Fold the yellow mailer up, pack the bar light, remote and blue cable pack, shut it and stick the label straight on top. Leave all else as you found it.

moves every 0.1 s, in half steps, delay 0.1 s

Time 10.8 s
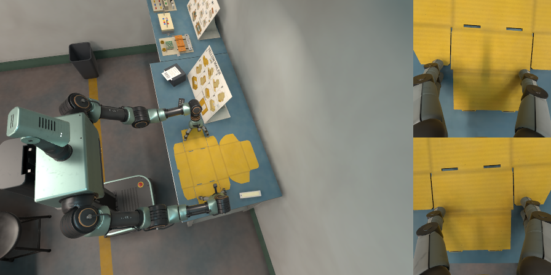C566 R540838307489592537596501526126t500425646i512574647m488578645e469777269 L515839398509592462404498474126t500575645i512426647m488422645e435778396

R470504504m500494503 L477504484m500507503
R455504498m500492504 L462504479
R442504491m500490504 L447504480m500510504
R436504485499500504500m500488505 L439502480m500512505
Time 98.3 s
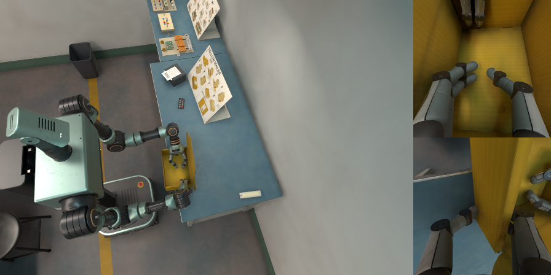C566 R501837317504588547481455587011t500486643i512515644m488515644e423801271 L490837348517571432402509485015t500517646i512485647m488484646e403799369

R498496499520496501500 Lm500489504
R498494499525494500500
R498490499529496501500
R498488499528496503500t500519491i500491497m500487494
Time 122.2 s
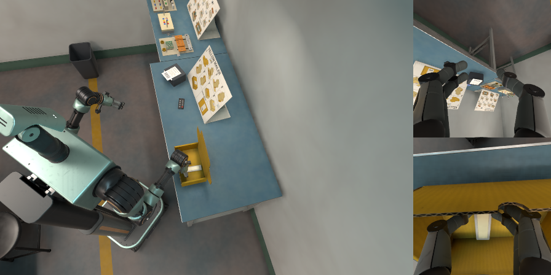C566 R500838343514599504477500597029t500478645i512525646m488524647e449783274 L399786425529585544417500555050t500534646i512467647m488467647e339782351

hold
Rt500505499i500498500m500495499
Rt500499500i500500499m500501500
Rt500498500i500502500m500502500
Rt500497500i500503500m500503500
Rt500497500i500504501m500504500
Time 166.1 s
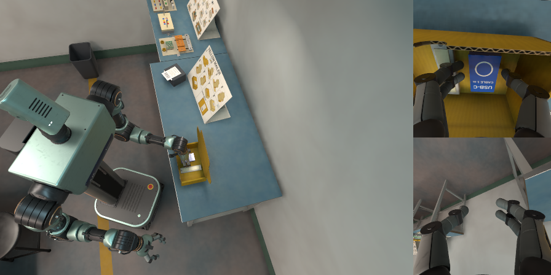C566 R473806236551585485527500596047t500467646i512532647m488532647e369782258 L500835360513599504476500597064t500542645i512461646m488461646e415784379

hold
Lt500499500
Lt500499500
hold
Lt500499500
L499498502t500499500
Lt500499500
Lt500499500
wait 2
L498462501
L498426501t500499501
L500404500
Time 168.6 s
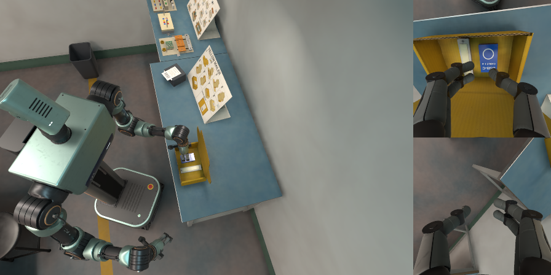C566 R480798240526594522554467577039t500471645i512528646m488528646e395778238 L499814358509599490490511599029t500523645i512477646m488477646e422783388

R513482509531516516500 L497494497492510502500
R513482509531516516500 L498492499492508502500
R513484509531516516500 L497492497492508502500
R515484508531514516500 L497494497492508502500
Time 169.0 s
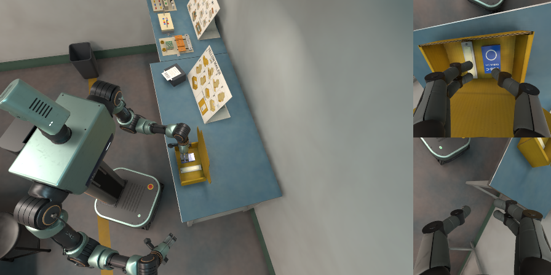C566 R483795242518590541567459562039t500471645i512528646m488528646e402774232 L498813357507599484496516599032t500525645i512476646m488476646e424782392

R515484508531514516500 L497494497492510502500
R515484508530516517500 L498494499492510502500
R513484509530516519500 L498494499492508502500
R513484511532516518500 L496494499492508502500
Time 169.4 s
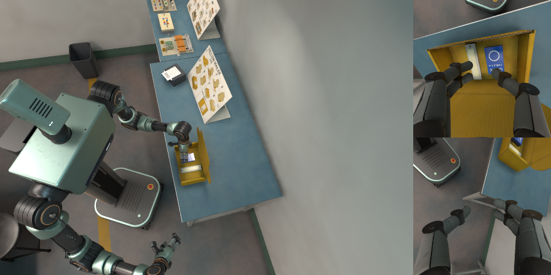C566 R486792244513581558578456544039t500471645i512528646m488528646e407771229 L498812356504598479502521598032t500525645i512476646m488476646e426782395

R513484509531516516500 L496494499494508502500
R513484509531516516500 L497494497492508502500
R513484509531516516500 L497492497492508502500
R513484509530516517500 L497492497492510502500
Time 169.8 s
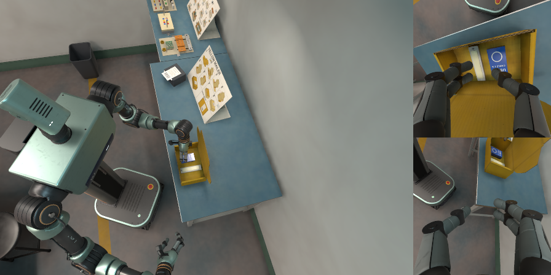C566 R489788247511567574588459525039t500471645i512528646m488528646e410769228 L498811355501596474507526596032t500525645i512476646m488476646e427781399

R513484509531516516500 L497494497493510504500
R511486511531516516500 L498494499493510504500
R511486511532514518500 L498494499492508502500
R511486511530514519500 L495494497492508502500
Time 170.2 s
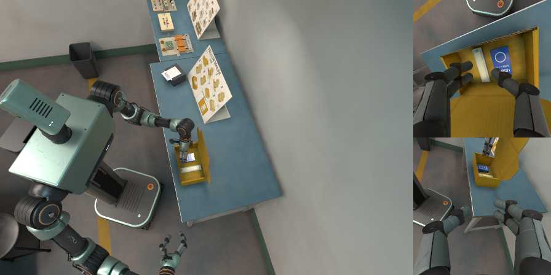C566 R492785249512551585594467506039t500471645i512528646m488528646e412768227 L497810355497595469513531594032t500525645i512476646m488476646e429780401

R513484509532516518500 L495494497492508502500
R511486509531516516500 L498494499492508502500
R511486511531516516500 L497494497492510502500
R511486511530516517500 L497494497492510502500
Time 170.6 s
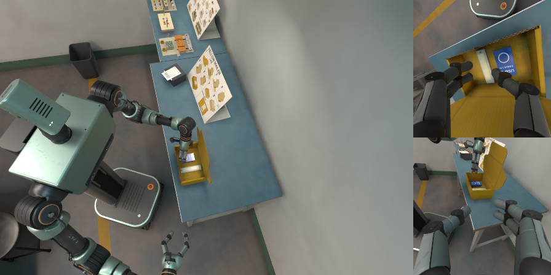C566 R495782251517532593597479490039t500471645i512528646m488528646e412769228 L497809354494593464518536591032t500525645i512476646m488476646e431779404

R511484511531516516500 L497494497494508502500
R511484511532516518500 L498494499494508502500
R510486512530516517500 L497494497492508502500
R506490507520510511500 L498494499
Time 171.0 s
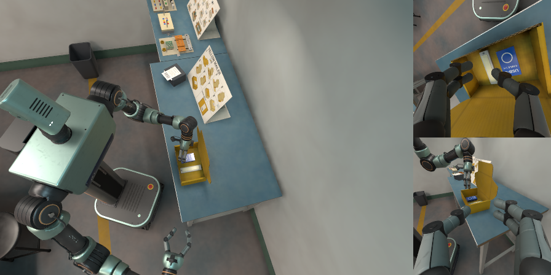C566 R498779253525513596597496476039t500471645i512528646m488528646e411770229 L497808353490591461523541588032t500525645i512476646m488476646e432778405

L498496501498502501500
hold
hold
hold
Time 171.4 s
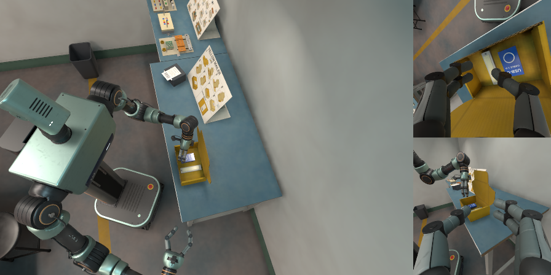C566 R499778254527509596596500473039t500471645i512528646m488528646e410770230 L497807353489591459525542587032t500525645i512476646m488476646e433778405

hold
R497498503
R495498504
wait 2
R498496501
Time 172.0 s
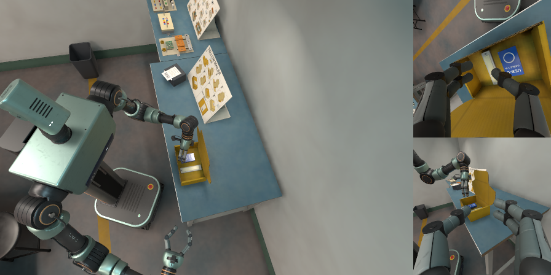C566 R499778254527509596596500473039t500471645i512528646m488528646e410771230 L497807353489591459525542587032t500525645i512476646m488476646e433778405

hold
B501500503
B503500513
B505499528
B508499544
B511499556
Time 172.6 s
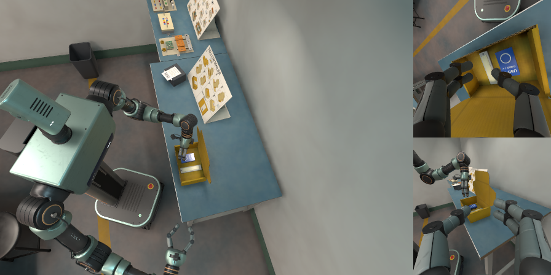C566 R504778259522509597598500478039t500471645i512528646m488528646e419771231 L496807358491591459520542588032t500525645i512476646m488476646e429778408

B514499565
B515499573
B515499578
B515499575
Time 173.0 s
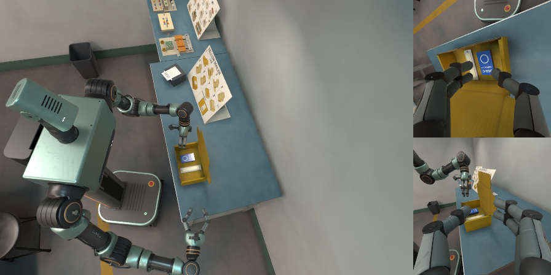C566 R520778282503509600600500497039t500471645i512528646m488528646e443770238 L494808377499591458503542591032t500525645i512476646m488476646e418778414

B514499573
L496498500 B513499567
B511499558
B509499545
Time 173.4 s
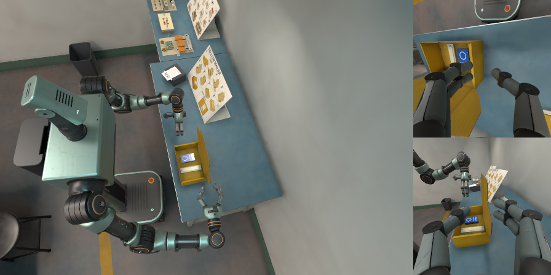C566 R532778309482509598598500518039t500471645i512528646m488528646e464771249 L487808397507591458484542589032t500525645i512476646m488476646e405778417

B506499532
B503500516
hold
hold
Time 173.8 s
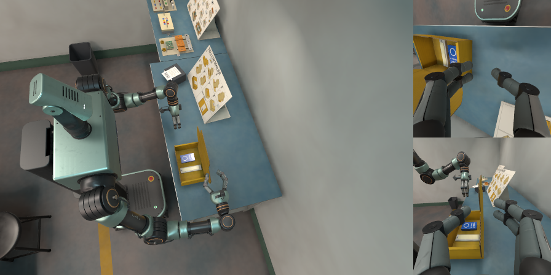C566 R535778320475509596597500525039t500471645i512528646m488528646e470771254 L483808404511591459477542588032t500525645i512476646m488476646e401778417

hold
hold
hold
hold
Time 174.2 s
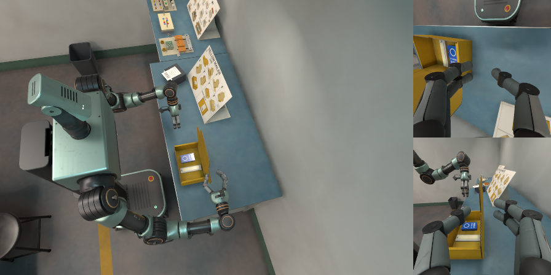C566 R535778319475509596597500525039t500471645i512528646m488528646e470771254 L483807404511591459477542588032t500525645i512476646m488476646e402778417

hold
R491498518t500501500i500499500m500499500
R487498536500502500500t500505500i500496500m500495500
R484498547
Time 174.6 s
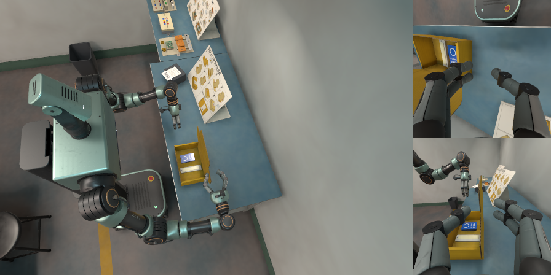C566 R534778322475509596597500525038t500472645i512527646m488527646e469772256 L483807403511591459477542588032t500525645i512476646m488476646e402778417

R484500545t500504500i500496500m500495500
R484500547500502500500t500503500i500496500
R487498542t500504499m500497499
R491498527t500501500m500499500
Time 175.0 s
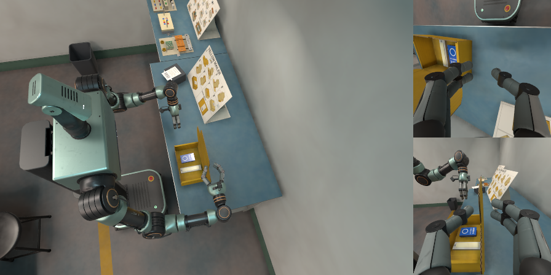C566 R532778331477509597597500524027t500477645i512522646m488522646e466774261 L483808404511591459477542588032t500525645i512476646m488476646e402778417

Rt500504499i500498499m500497499
Rt500499501i500501501m500501501
Rt500503500i500498500m500498500
Rt500498501i500500501m500501501
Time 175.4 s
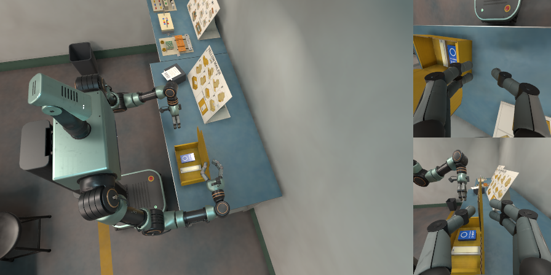C566 R531778334477509597597500523024t500480645i512521646m488520646e466775262 L483808404511591459477542588032t500525645i512476646m488476646e402778417

hold
Rt500504500i500496500m500495500
Rt500505500i500495500
Rt500505500i500495500m500495500
Rt500505500i500495500m500495500
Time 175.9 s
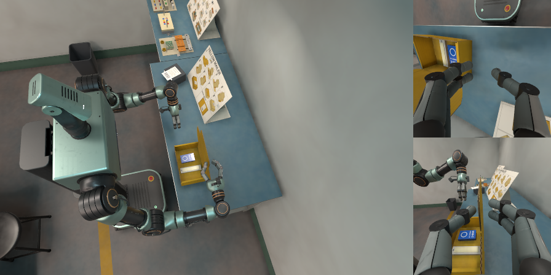C566 R531778334477509597597500523017t500483645i512517647m488516647e466775262 L483808404511591459477542588032t500525645i512476646m488476646e402778417

Rt500505500i500495500m500495500
Rt500505500i500495500m500495500
Rt500505500i500495500m500495500
Rt500505500i500495500m500495500
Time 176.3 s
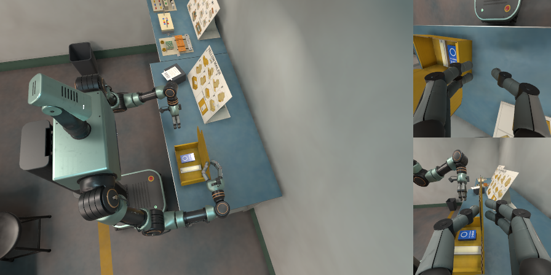C566 R531778333477509597597500523006t500488646i512512647m488511647e466775262 L483808404511591459477542588032t500525645i512476646m488476646e402778417

Rt500505500i500495500m500495500
Rt500501500i500494500m500495500
Rt500507496i500494497m500494497
Rt500515492i500489494m500489494
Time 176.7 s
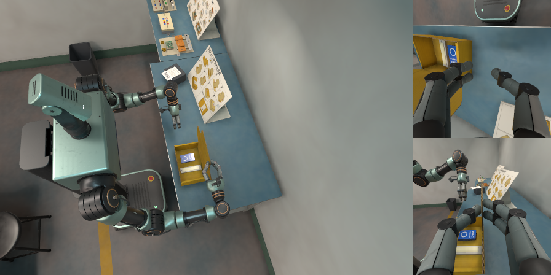C566 R531778333477509597597500523000t500490646i512508648m488507647e466775262 L483807404511591459477542588032t500525645i512476646m488476646e402778417

Rt500522488i500486492m500485492
hold
Ri500485493
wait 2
R494498498504500485500 L501496502494492507500
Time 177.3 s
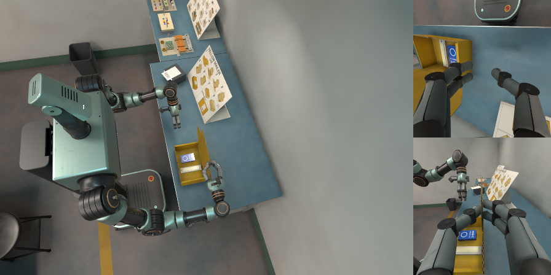C566 R531778334477509597597500523000t500492645i512507646m488506646e466775262 L483808404511591459477542588032t500525645i512476646m488476646e402778417

R490498497508500469500 L505496505486486513500
R490498497508500461500 L506494508483482516500
R490500497508500461500 L506494510483482516500
R488500497510500461500 L506494510483482516500
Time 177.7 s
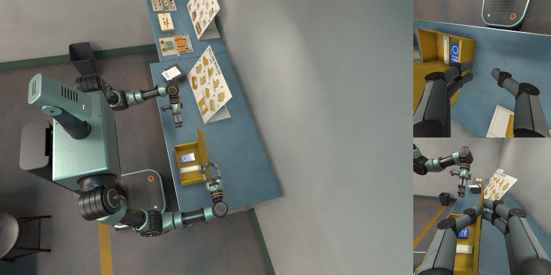C566 R530778333479509597594476523000t500492645i512508647m488505646e464776261 L485807405506587451463548579032t500525645i512476646m488476646e405776421

R488500497510500461500i500483492m500488494 L506496508484482514500
R488502497508500461500 L507496506484482514500
R486504496508500461500i500481491 L506494508483482516500
R485506496510500461500 L506494508483482516500
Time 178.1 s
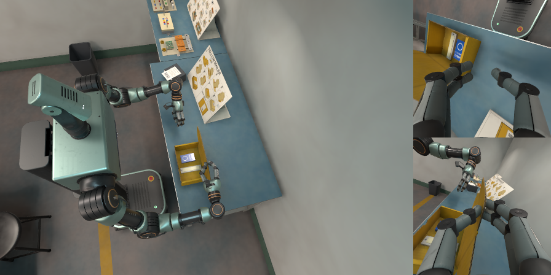C566 R527778333481508598584450520000t500492645i512510647m488504646e460777259 L486806406504581441448552568032t500525645i512476646m488476646e408774424

R486508496510500461500 L506496508483482516500
R486510496508500461500i500479490m500490495 L506496508483482516500
R486510496506500460500 L506496508483482516500
R488512497508500461500 L506494508484482514500
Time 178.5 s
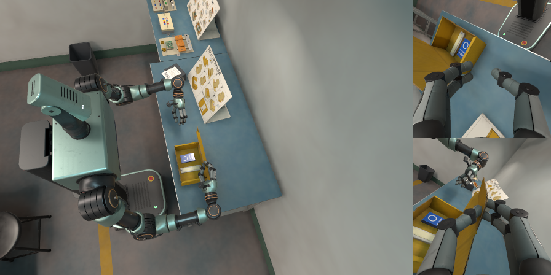C566 R525779332483506598568428516000t500493645i512511647m488504646e457778258 L488805408503574433434552554032t500525645i512476646m488476646e410773427

R490514497508500461500 L506496508483482516500
R490516497509500459500 L506496508483482516500
R488516497508500461500 L506496508483482516500
R490516497508500461500 L506496508484482514500
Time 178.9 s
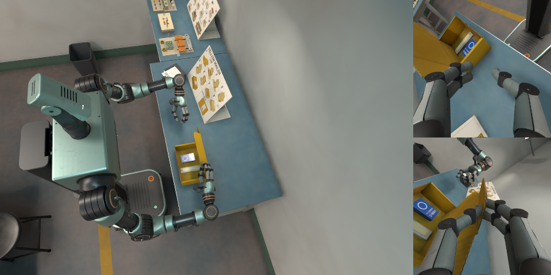C566 R523782332485503599545411510000t500493645i512511647m488505646e454779257 L489804410504566425422549539032t500525645i512476646m488476646e411771429

R492516498508500461500 L504496507483482516500
R492516498508500461500 L504496507483482516500
R492516498508500463500 L506496508483482516500
R494516498508500461500 L506496508483482516500
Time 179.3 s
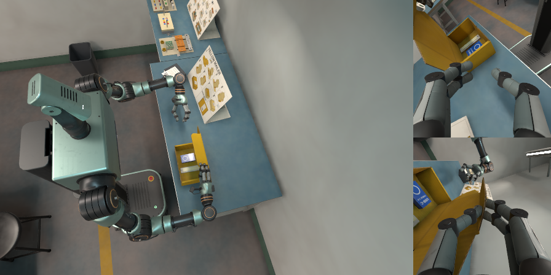C566 R521784331485501599520402504000t500493645i512511647m488506646e452779257 L491804411507557418412543522032t500525645i512476646m488476646e412770431

R496516499508500461500 L506494508483482516500
R496516499508500461500 L504494507484482514500
R496516499508500461500 L505494505484482514500
R498516499508500461500 L505496505483482516500
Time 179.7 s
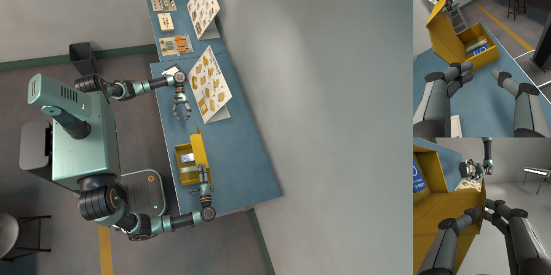C566 R521787331485499599492400498000t500494645i512510647m488506646e452779258 L492802413512548413406534506032t500525645i512476646m488476646e412769432

R498516499508500461500 L505496505483482516500
R500516500508500461500 L504496507483482516500
R502516501508500463500 L504496507485482517500
R504516501508500461500 L506496508483482516500
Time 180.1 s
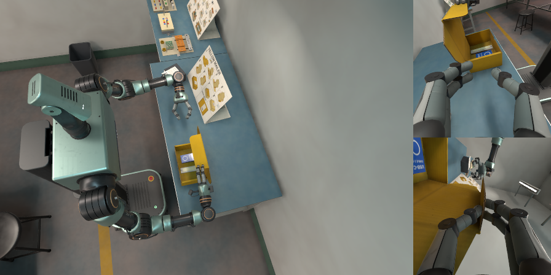C566 R521790331485497599466407492000t500494645i512510647m488506646e452779259 L493802414518539410403522490032t500525645i512476646m488476646e412769433

R504516501510500461500 L505496505483482516500
R504514501510500461500 L505496505484482514500
R504514501508500463500t500518490i500479490m500487494 L505496505484482514500
R506514502508500461500 L504496507483482516500
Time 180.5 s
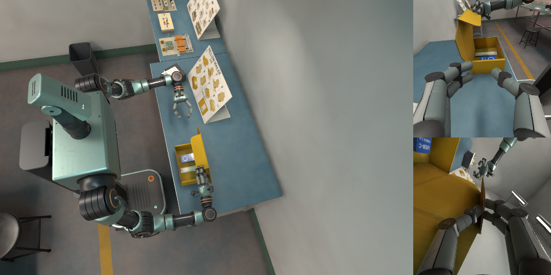C566 R522793331483494598442420486000t500493645i512509647m488506646e455779261 L495801416526531408403509476032t500525645i512476646m488476646e410769433

R506512502507500467500 L503496505483484516500
R502504501502500492500 L501496502489490510500
R496496499495500519500
R494492498491500535500
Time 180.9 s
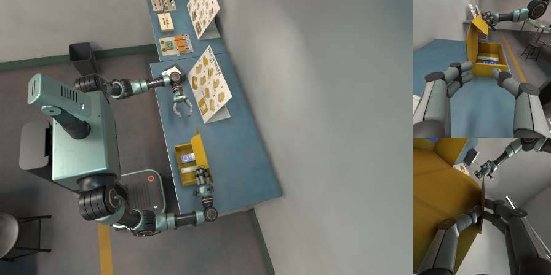C566 R522794332483494598436425484000t500493645i512509646m488506646e456779261 L496800416531526408405500468032t500525645i512476646m488476646e409769433

R494490498490500539500t500514493i500485493m500490495 L498498499
R492490498489500541500t500505498i500495498m500496499
R492490498489500541500t500499500i500501500m500501500
R494488498489500541500t500498500i500502500m500501500
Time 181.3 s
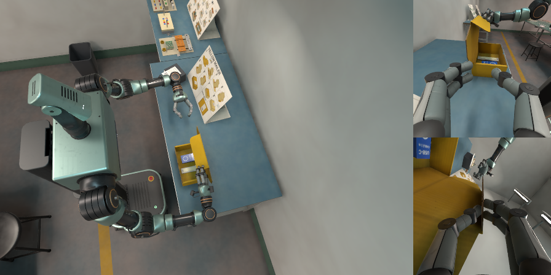C566 R521792331484496599459409490000t500492645i512510647m488508647e453779260 L496800416531526408405500468032t500525645i512476646m488476646e409769433

R496486499489500541500t500497500i500503500m500502500
R498486499491500541500t500496500i500504500m500503500
R496486499491500541500t500488500i500511499m500512499
R496486499491500541500i500512499m500512499
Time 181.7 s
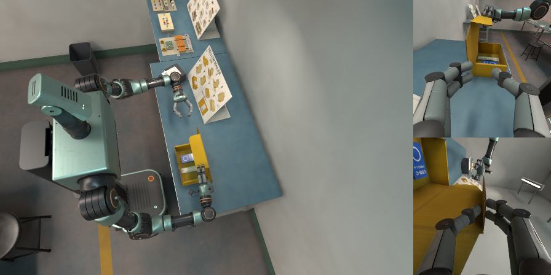C566 R521790331485499599486401497011t500486645i512516647m488514647e452779258 L496800417531526408405500468032t500525645i512476646m488476646e409769433

R497486497490500539500t500497500i500505499m500505499
R500486494490500539500t500493500i500509499m500507500
R501484490492500539500t500493500i500509499
R504484485492500539500t500493500i500505500
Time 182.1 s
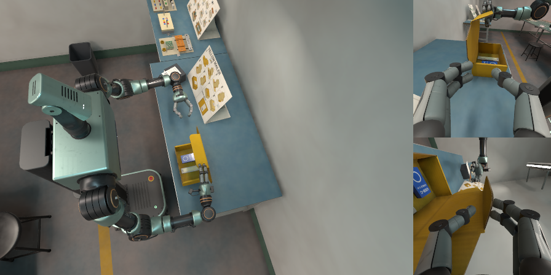C566 R521787330485502599515401504031t500477645i512528646m488523646e452779257 L496800417531526408405500468032t500525645i512476646m488476646e409769433

R506484479492500537500i500498501
R513484458490500537500
R519484437490500537500
R525484420492500539500
